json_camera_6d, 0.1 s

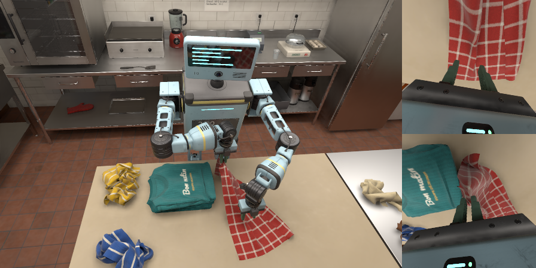R 118 139 1290, -3 75 66, 98 -11 17, 11. L 224 390 1160, -3 75 66, 98 -11 16, 45. Base. Camera 2004, 3 -75 -67
{"right": {"position": [0.118, 0.139, 1.290], "rotation": [-0.203, -0.647, 0.735, 0.979, -0.113, 0.171], "gripper": 0.011}, "left": {"position": [0.224, 0.390, 1.160], "rotation": [-0.189, -0.655, 0.731, 0.982, -0.106, 0.159], "gripper": 0.045}, "base": [0.000, 0.000, 0.000]}

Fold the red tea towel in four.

{"right": {"position": [0.128, 0.138, 1.292], "rotation": [-0.204, -0.646, 0.735, 0.979, -0.115, 0.171], "gripper": 0.007}, "left": {"position": [0.224, 0.390, 1.160], "rotation": [-0.189, -0.655, 0.731, 0.982, -0.106, 0.159], "gripper": 0.045}, "base": [0.000, -0.009, 0.000]}
